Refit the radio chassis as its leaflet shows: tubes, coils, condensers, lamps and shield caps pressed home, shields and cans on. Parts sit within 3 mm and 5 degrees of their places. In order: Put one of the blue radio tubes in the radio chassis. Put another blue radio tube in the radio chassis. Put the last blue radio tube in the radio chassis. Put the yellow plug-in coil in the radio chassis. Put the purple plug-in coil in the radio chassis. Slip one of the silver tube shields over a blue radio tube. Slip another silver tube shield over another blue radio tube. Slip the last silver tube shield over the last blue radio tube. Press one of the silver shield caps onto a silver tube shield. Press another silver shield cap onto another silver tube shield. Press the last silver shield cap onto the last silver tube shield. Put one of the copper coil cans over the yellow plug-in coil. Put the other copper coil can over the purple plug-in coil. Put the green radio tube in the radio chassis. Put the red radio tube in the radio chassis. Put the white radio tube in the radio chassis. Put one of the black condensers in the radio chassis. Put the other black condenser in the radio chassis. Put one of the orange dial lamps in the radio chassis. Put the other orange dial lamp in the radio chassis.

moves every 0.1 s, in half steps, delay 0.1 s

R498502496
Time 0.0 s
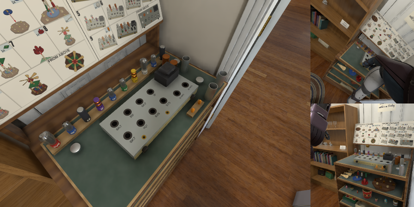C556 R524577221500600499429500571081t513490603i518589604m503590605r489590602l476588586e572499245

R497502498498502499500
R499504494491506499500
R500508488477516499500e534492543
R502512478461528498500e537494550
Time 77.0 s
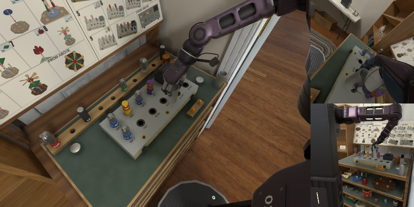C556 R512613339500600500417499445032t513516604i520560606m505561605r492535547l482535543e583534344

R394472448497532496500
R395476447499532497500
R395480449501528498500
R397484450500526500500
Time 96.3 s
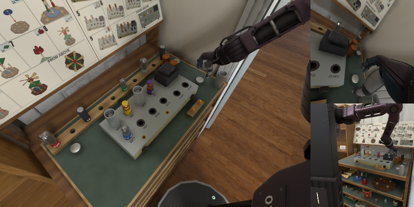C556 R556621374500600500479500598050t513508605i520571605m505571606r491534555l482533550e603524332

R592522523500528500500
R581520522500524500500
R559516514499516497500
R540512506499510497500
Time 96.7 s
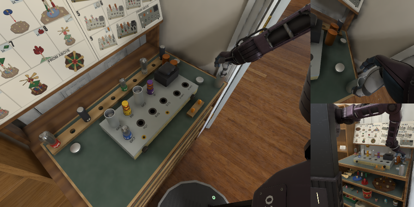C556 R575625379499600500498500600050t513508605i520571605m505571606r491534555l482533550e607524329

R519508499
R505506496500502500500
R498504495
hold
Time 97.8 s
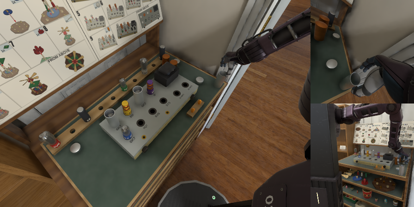C556 R578626380500600500501500600050t513508605i520571605m505571606r491534555l482533550e608525328

hold
hold
R497528496
R495552497
R494558499
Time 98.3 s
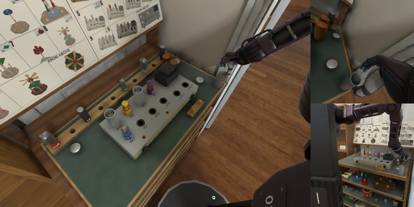C556 R578629380500600500501500600050t513508605i520571605m505571606r491534555l482533550e606529330

R496544495
R497524494
hold
hold
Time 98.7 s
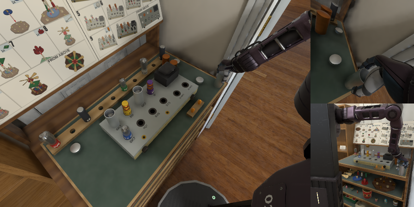C556 R577636381500600500501500600050t513508605i520571605m505571606r491534555l482533550e605533332

R498502495
hold
Rt500505500i500495500m500495500
R497502494
Ri500495500m500494500
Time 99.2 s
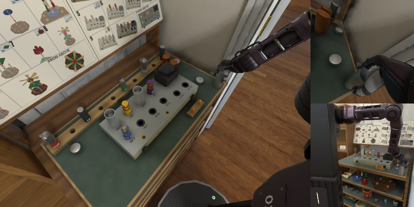C556 R578637381500600500501500600043t513511605i520567605m505567606r491534555l482533550e604533332

Rt500504500i500495500m500494500
R498502495t500504500i500495500m500494500
Rt500504500i500495500m500494500
Rt499500500i500495500m500499499
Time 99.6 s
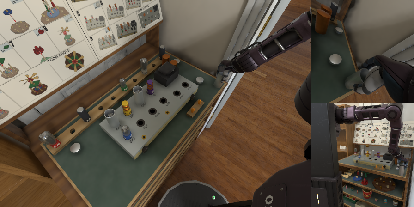C556 R578637381500600500501500600034t513514605i520561605m505561606r491534555l482533550e604533332

Ri500495500
Rt500504499i500499500m500497499
Rt501511498i499498499m500494499r500500498l500500499
Rl501500498
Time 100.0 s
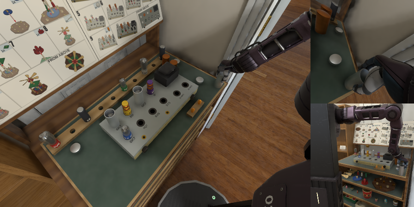C556 R578637380500600500501500600033t513515604i520560605m505560605r491534555l482533550e604533332

Rt501511498i499496499m500494498r500500497
Rm500493498l501501498
R497502494r500500498l501500498
R497504494r500500498l500500498
Rr500500498l500500498
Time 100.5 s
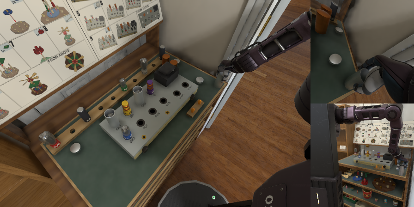C556 R577637380500600500501500600032t513515604i520560605m505560605r492534552l483533547e604533332

R495494493500498500500
R487480491500496500500t501512498i500495499m500493498r500500498l500501498
R470464484500492500500t501513498m500492498r500501498
R448452474500484500500
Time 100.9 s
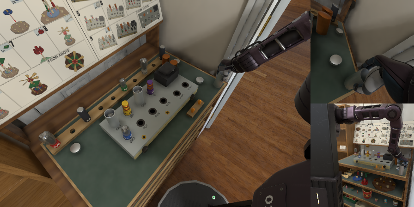C556 R576634380500600500499500600032t513515604i520560605m505560605r492534549l482534544e605531331

R429450463500474500500r500501499l500501499
R412454456498468499500t500514497i499494499m500491497r500501499
R407460453498464499500t500515497l500501499
R405466452500462500500r500501499
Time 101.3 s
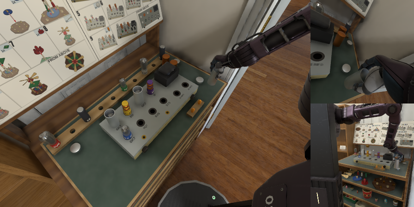C556 R561624373500600500481500598032t513516604i520559605m505560605r492535548l482535543e604525331

R411472451500460500500
R413476450500460500500t501515497
R418480450500460500500
R421482452500460500500
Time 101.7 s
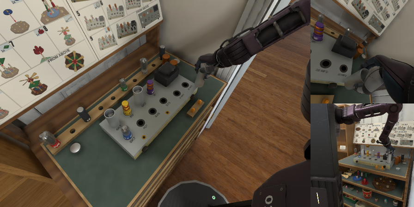C556 R544617364500600500454500589032t513516604i520559605m506560605r492536547l482535543e600524334

R424484451500460500500
R427484451499460502500
R428484452499462502500
R429484450498462499500
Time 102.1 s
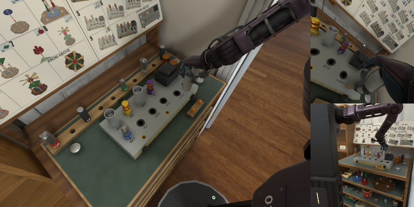C556 R529613355500600500431500572032t513516604i520559605m506560605r492536547l482535543e595525338

R429484447498460499500
R431486444500460500500
R432488442500462500500
R432488442500462500500
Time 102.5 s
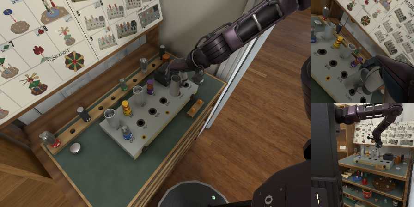C556 R515609345500600500414500551032t513516604i520559605m506560605r492536547l482535543e587527342

R429488438498460499500
R428488435498460499500
R428490431498460499500
R426492427500460500500
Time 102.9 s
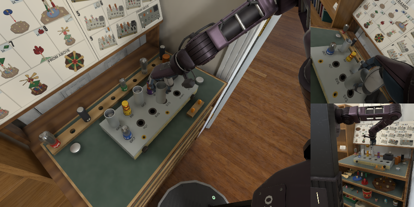C556 R501606334500600500403500525032t513516604i520559605m506560605r492536547l482535543e578534346

R422494423500462500500
R419496419500462500500
R421500420498466499500
R427504426500470500500e440528501
